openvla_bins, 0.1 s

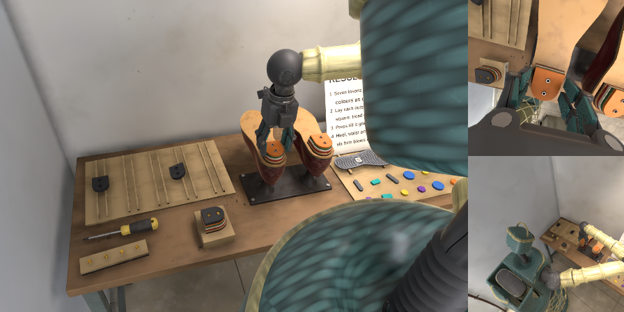R 111 -32 947, -3 74 67, 96 -15 22, 61. Base. Camera 822, 3 -74 -67

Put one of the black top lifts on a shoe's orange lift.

128 127 127 128 128 128 138 128 128 128
